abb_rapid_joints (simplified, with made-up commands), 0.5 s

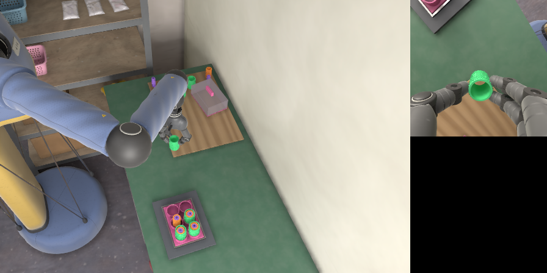R joints 100 57 -118 115 -69 -4 11, 644 -374 1025, 0 1 -100, -71 70 1, 33, tips 0 -27 176, 15 28 178, -15 29 178. Torso joints 895. Camera 334 -1280 2363, 26 53 -81, 92 -38 5
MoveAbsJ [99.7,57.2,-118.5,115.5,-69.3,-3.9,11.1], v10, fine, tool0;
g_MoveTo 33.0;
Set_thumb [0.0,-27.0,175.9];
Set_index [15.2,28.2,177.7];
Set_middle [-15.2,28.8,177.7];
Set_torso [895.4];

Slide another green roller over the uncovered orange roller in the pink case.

MoveAbsJ [100.8,69.8,-118.3,115.1,-72.1,-4.4,-0.3], v300, fine, tool0;
g_MoveTo 18.6;
Set_thumb [0.0,-6.3,168.0];
Set_index [15.2,11.2,172.7];
Set_middle [-15.2,11.8,172.7];
Set_torso [893.2];
